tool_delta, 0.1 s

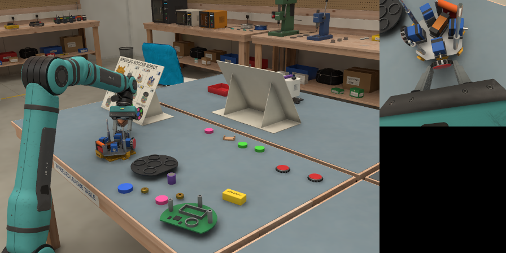R -313 626 1652, -6 80 -60, -99 0 11, 49. Base. Camera 670, -1 34 94, 100 4 0

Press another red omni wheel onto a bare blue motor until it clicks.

R501499500500500500490 B500500500
